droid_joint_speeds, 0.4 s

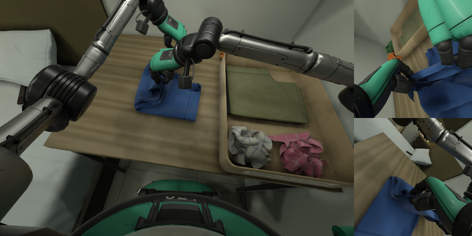R joints 83 33 -82 107 69 -50 -3, 479 67 900, 20 5 -98, 24 97 10, 0, tips 15 46 122, 21 58 126, 4 57 125, -12 50 122, -28 53 109. L joints 70 10 -38 61 63 -86 -66, 629 36 901, 20 10 -97, 5 99 11, 0, tips 12 -47 120, 17 -59 126, 3 -58 125, -13 -52 122, -28 -53 110. Torso joints 221. Base. Head 2 52. Camera 138 3 1254, 49 3 -87, 4 -100 -1

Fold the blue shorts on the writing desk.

[-0.21, 0.09, -0.07, 0.00, -0.17, 0.23, -0.06, 1.00, 0.000, 0.000, 0.000, 0.000, 0.000, 0.000, 0.000, 0.000, 0.000, 0.000, 0.000, 0.000, 0.000, 0.000, 0.000, -0.12, -0.05, -0.09, -0.07, -0.10, 0.17, -0.05, 1.00, 0.000, 0.000, 0.000, 0.000, 0.000, 0.000, 0.000, 0.000, 0.000, 0.000, 0.000, 0.000, 0.000, 0.000, 0.000, 0.000, 0.000, 0.000, 0.000, 0.00, 0.00]
